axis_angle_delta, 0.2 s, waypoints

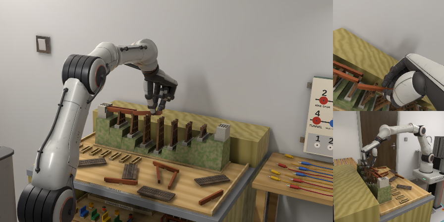R 810 112 1053, 4 5 -100, 100 -6 4, 3, tips 19 53 175, 33 74 177, 9 81 179, -14 61 79, -31 59 72. Base. Camera -714 -717 1597, 85 43 -30, 46 -89 3

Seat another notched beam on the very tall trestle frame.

position: 0.8 0.1 -0.8; rotation: 0.17 -0.93 -0.32 0.8; gripper: 0.0; thumb: 0.5 1.8 -0.6; index: -0.1 -0.5 -0.2; middle: -0.1 -1.3 -0.7; ring: 0.0 0.0 -0.1; little: 0.1 0.0 0.1
base: 0.0 0.0 0.0
